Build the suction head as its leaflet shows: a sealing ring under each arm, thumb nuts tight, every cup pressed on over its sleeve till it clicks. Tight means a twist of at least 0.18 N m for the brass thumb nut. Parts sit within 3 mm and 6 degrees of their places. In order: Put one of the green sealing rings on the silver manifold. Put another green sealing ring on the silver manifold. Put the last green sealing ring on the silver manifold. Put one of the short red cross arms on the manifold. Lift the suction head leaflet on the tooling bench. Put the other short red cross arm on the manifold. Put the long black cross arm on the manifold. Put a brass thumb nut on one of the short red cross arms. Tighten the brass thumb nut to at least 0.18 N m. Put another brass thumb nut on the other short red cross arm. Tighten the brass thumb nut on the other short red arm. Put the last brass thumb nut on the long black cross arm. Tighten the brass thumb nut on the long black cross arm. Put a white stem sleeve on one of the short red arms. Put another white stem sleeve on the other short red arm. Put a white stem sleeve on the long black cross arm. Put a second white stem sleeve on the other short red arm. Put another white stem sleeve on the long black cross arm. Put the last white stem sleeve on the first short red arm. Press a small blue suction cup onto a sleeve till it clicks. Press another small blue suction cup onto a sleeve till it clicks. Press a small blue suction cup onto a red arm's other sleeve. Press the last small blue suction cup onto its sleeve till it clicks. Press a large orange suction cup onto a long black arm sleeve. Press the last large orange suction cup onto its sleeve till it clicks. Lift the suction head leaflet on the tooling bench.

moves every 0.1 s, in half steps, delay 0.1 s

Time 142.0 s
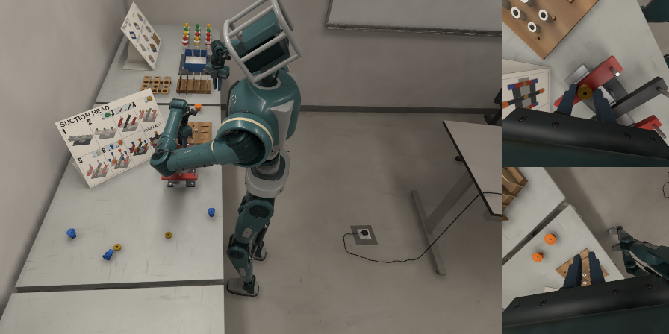C546 R474734613500600500594500466014e547671630 L440758530500600500572500431033e439708455

L500500500500478500500
L499500501500566500500
L500500500500612500500
L501500501500622500500
L501500501499622501500
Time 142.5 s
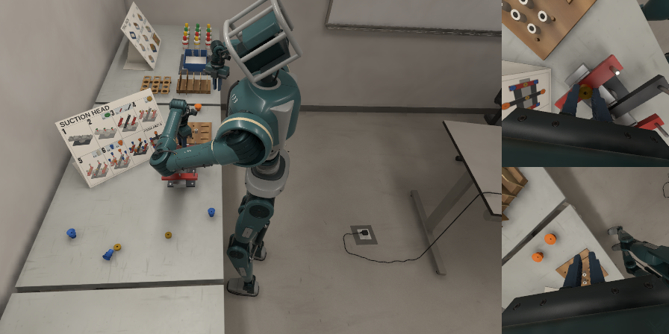C546 R474734613500600500594500466014e547671630 L440758530500600501553501415023e439708455

L501500501499620501500
L501500501500620500500
L501500501500620500500
L501500501499620501500
L503500500499620501500
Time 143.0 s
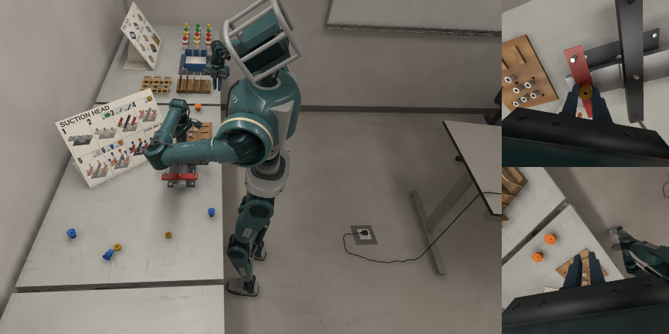C546 R474734613500600500594500466014e547671630 L440758531500600501447501415023e435700455

L503500500499622501500
L503500500497622500500
L503500500497620500500
L503500500499620501500
L503500500500620500500
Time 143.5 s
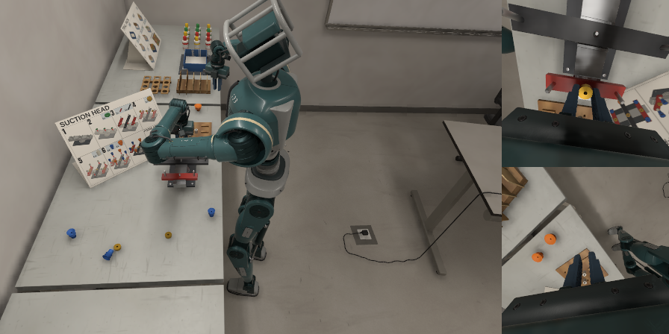C546 R474734613500600500594500466014e547671630 L440758531500600500401500510023e433693456

L503500500499622501500
L503500500499622501500
L503500500500620500500
L503500500499620499500
L501500499497620500500
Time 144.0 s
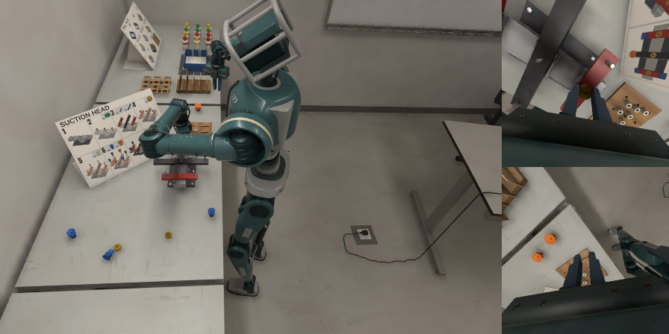C546 R474734613500600500594500466014e547671630 L440758530500600500465500594023e431688457

L501500499499620501500
L501500499499622501500
L501500499497622500500
L500500500497620500500
L500500500499620501500
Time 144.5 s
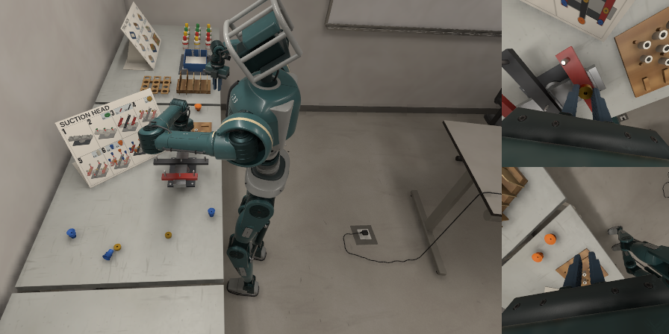C546 R474734613500600500594500466014e547671630 L440758530500600500569500572023e431684458

L500500500499612501500
L500500500499572501500
hold
L500500500499504501500
hold
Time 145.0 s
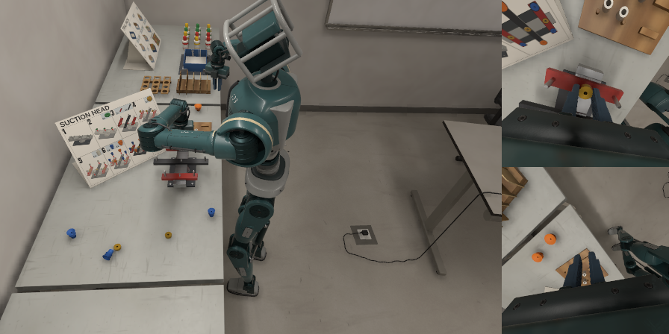C546 R474734613500600500594500466014e547671630 L440758530500600500599500516023e431682459

L501500501499492501510
L501500501499452501500
L500500500500408500500
L499500499500386500500e501518493
L501500499500382500500
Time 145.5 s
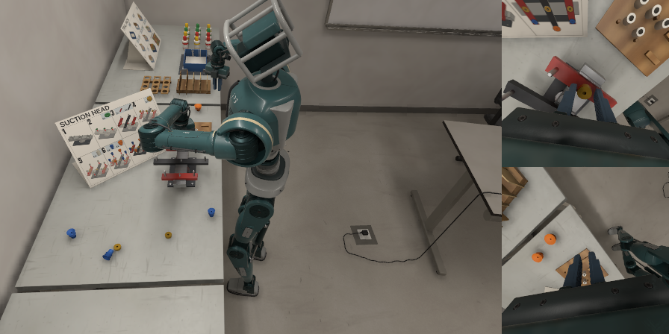C546 R474734613500600500594500466014e547671630 L440758530500600500582500557033e431683459

L501500501501382501500
L500500500501382501500
L500500500500382500500
L500500500500382500500
L500500503500382500500
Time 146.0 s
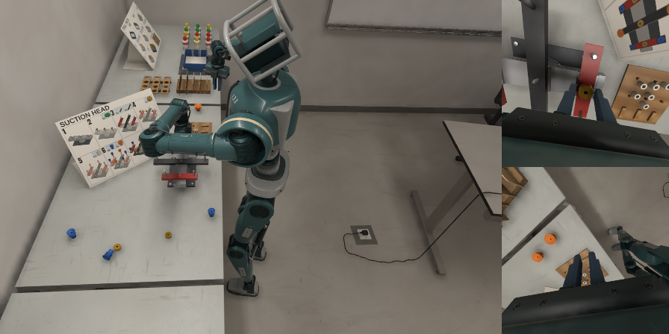C546 R474734613500600500594500466014e547671630 L440758530500600499487501599033e431687458

L500500503503382500500
L500500500501382501500
L499500499500382500500
L500500500501382499500
L497500500500382500500
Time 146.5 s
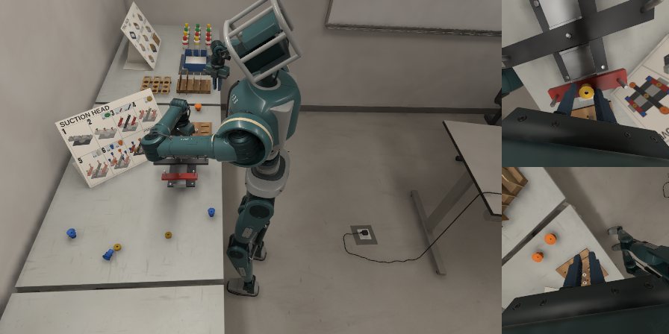C546 R474734613500600500594500466014e547671630 L440758531501600500406501534033e432692457

L500502500500382500500
L499500501501382501500
L499500499501382501500
L500500500500384500500
L500502500500382500500
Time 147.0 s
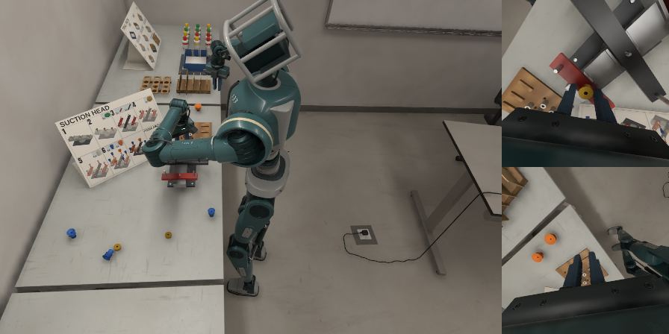C546 R474734613500600500594500466014e547671630 L440758531500600501420500440033e434697456

L500500500500382500500e513530499
L500500497500382500500
L500500497500382500500
L500500500500382500500
L500500500500384500500
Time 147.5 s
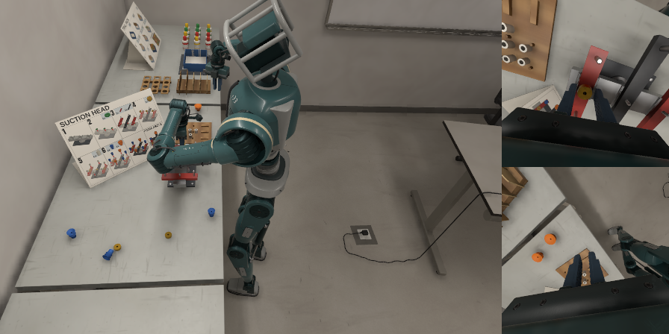C546 R474734613500600500594500466014e547671630 L440758530500600500516500401033e437704455

L501502499500382500500
L501502499500398500481
L500500500500480500500
L499500501499568501500
L501500501499612501500
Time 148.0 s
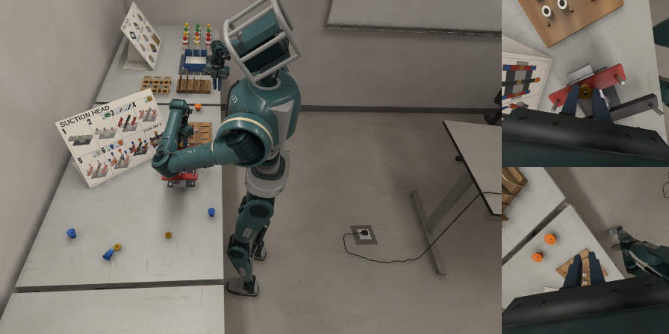C546 R474734613500600500594500466014e547671630 L440758530500600500577500436024e440710455

L501500501500622500500
L501500501500622500500
L501500501500622500500
L501500501500620500500
L501500501500620500500
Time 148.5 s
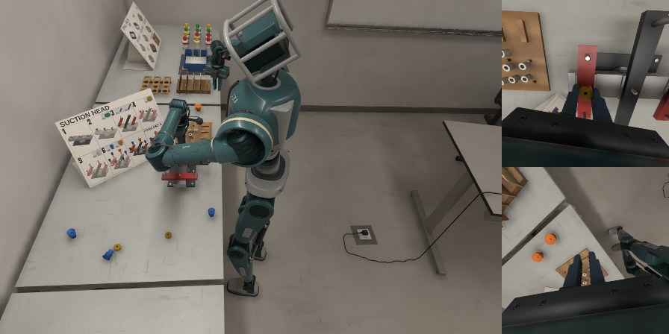C546 R474734613500600500594500466014e547671630 L440758531500600500488500401023e436702455

L503500500500620500500
L503498500500620500500
L503498500499620501500
L503498500499620501500
L503498500499622501500
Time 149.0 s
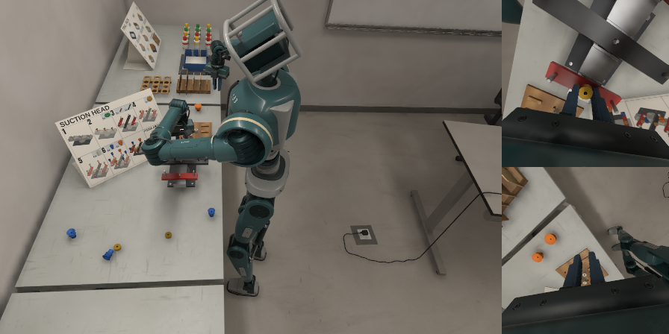C546 R474734613500600500594500466014e547671630 L440758531500600501403501477023e433695456

L503498500499620501500
L503498500499620501500
L503498500499622501500
L503498500499622501500
L503498500499620501500
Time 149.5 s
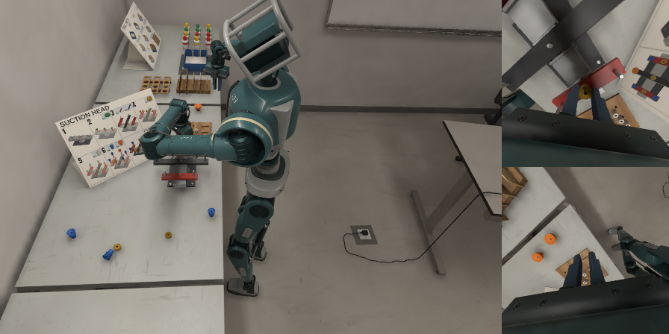C546 R474734613500600500594500466014e547671630 L440758531501600500437500578023e432690457

L501498499499620501500
L501498499499620501500
L501498499499620501500
L501498499499622501500
L500498500497622500500
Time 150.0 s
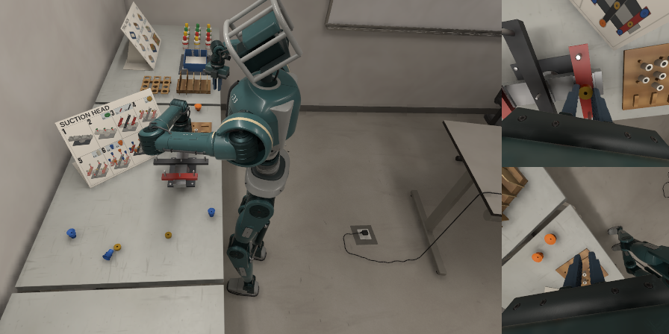C546 R474734613500600500594500466014e547671630 L440758530500600500541500591023e431685458

L500498500499620501500
L500498500499620501500
L500498500499604501510
L501498501499522501500
L501498501499434501500
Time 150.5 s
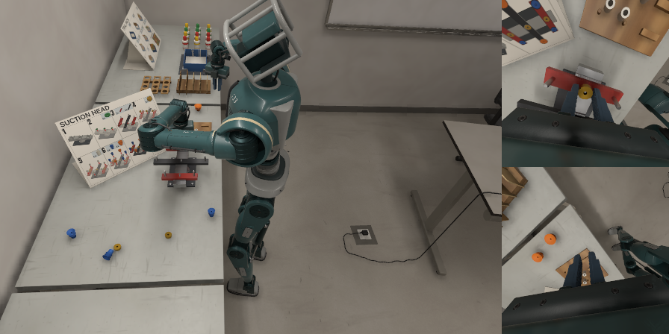C546 R474734613500600500594500466014e547671630 L440758530500600500599500516030e431682459

L500500500500388500500
L499500499500380500500e501518493
L499502499500380500500
L501502501501378501500
L501500501500380500500
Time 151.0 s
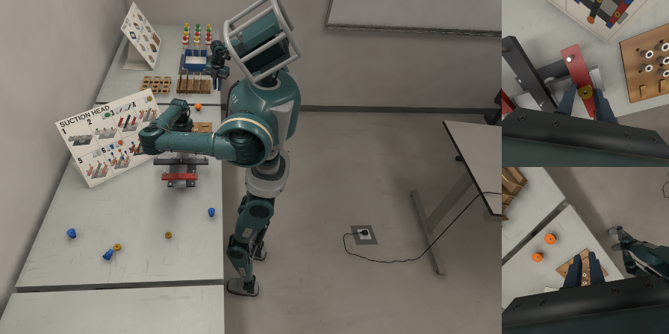C546 R474734613500600500594500466014e547671630 L440758530500600500539500592033e431685458

L501500501500380500500
L499500501500378500500
L499500501501380501500
L500500500501380501500
L500500500500380500500
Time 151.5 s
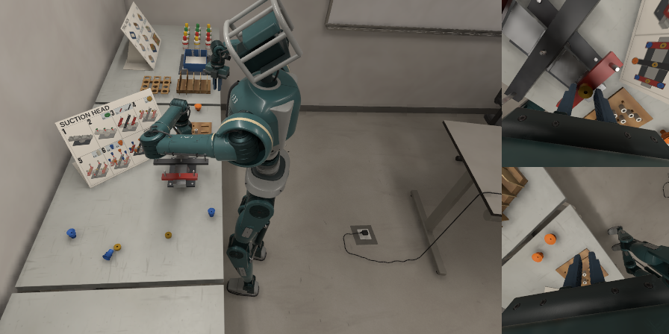C546 R474734613500600500594500466014e547671630 L440758531500600500434500575033e432689458

L500500500501380499500
L497500500501380501500
L497500500501380501500
L500502500500380500500
L500500500500380500500
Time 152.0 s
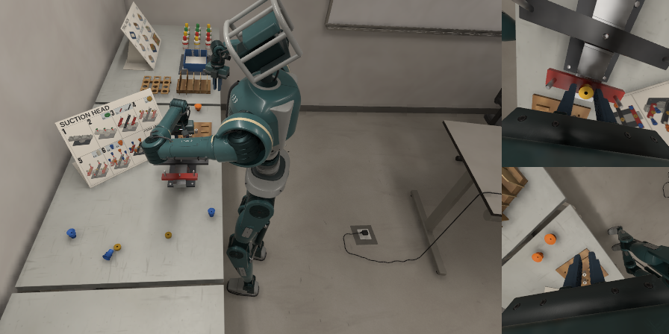C546 R474734613500600500594500466014e547671630 L440758531500600500401500485033e433694456

L500500500500380500500
L499500499501380501500e511530494
L500502497500380500500
L500500497500380500500
L500500500500380500500
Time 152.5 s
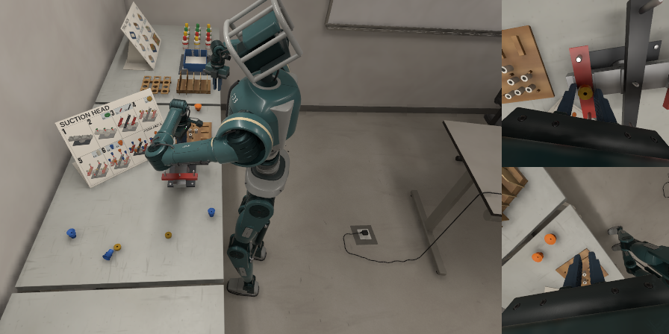C546 R474734613500600500594500466014e547671630 L440758530500600500481500402033e435701455

L500500500501380501500
L501500499500380500500
L501500499500378500500
L500502500500388500500
L500502500500430500500
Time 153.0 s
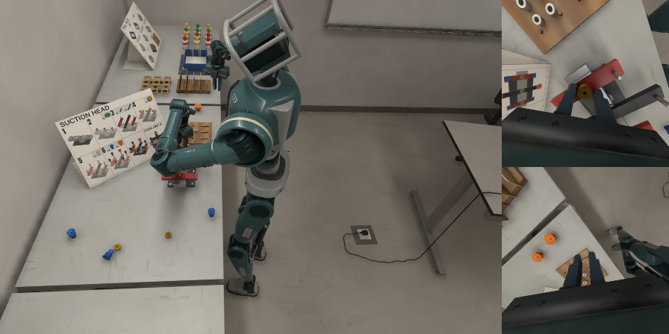C546 R474734613500600500594500466014e547671630 L440758530500600500579500439033e439708455

L500500500500474500500
hold
hold
L500500500500548500481
L500500500500596500500
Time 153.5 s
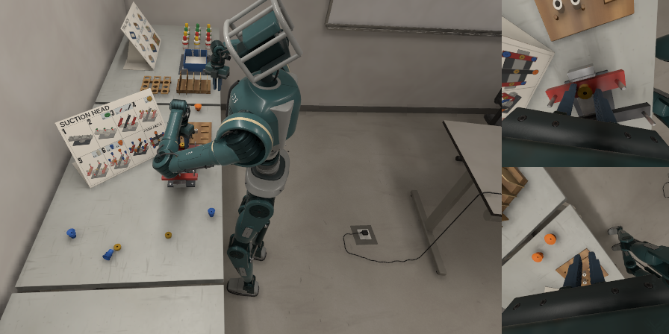C546 R474734613500600500594500466014e547671630 L440758530500600500590500457033e440711456

L497500500500616500500
L501500501500618500500
L501500501500618500500
L501500501500618500500
L501500501499618501500
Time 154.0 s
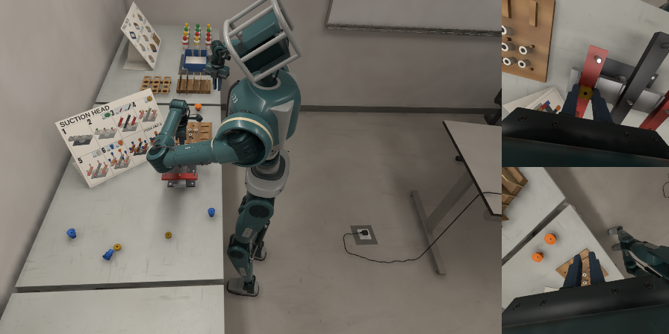C546 R474734613500600500594500466014e547671630 L440758530500600501502501400024e436703455

L501500501499618501500
L501500501499616499500
L501500501499616499500
L503500500500618500500
L503500500500618500500
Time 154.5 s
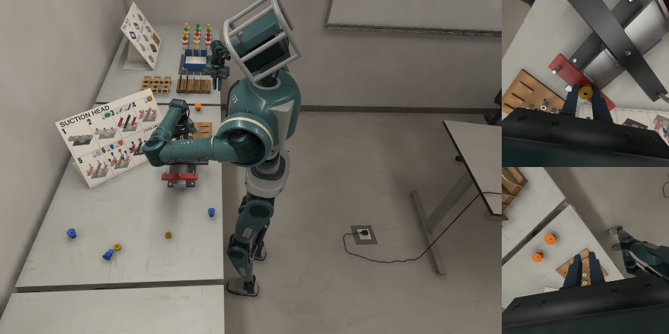C546 R474734613500600500594500466014e547671630 L440758531501600500413501451024e434696456

L503500500500618500500
L503500500500618500500
L503500500500616500500
L503500500500616500500
L503500500499618501500
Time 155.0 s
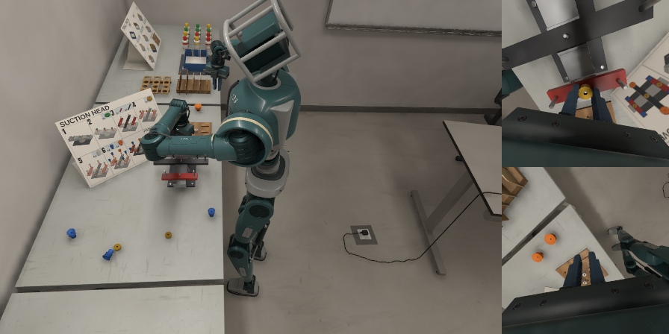C546 R474734613500600500594500466014e547671630 L440758531501600500411501545024e432691457

L503500500499618501500
L503500500500618500500
L503500500499618499500
L503498500499618499500
L501498499499616499500
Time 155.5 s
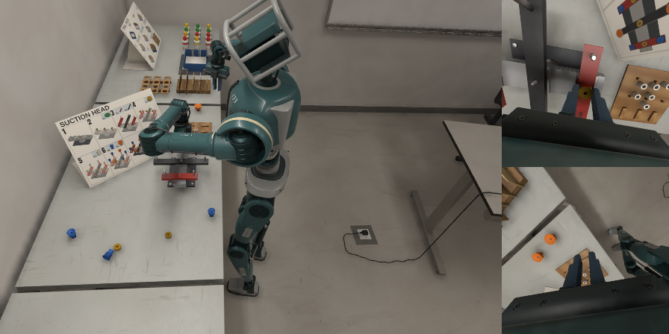C546 R474734613500600500594500466014e547671630 L440758530500600500510500600024e431686458

L501498499500618500500
L501498499499618501500
L500498500499618501500
L500498500499602501510
L500498500500520500509
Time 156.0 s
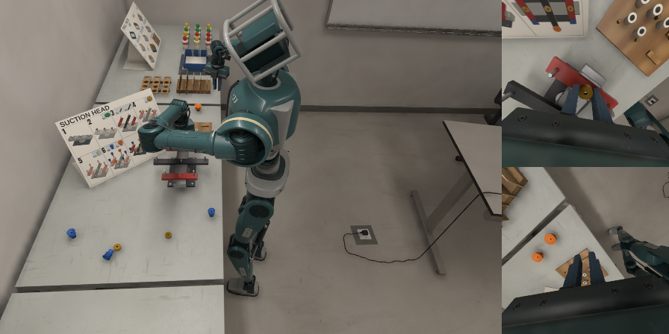C546 R474734613500600500594500466014e547671630 L440758530500600500592500539024e431683459

L500500500500430500500
L500500500500388500500
L501500501500380500500
L500500500500380500500
L500500500500380500500
